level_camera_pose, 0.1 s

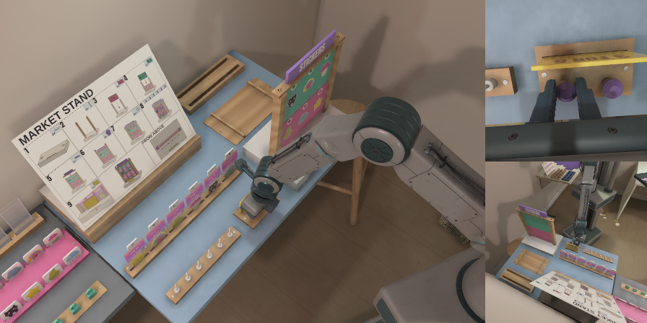R 41 1185 651, -13 98 11, 65 0 76, 22. Base. Camera 1218, 0 83 57, 100 -1 0
R510796413487598511565500576022 B500500500

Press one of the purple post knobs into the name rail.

R511786414487598511566500575000
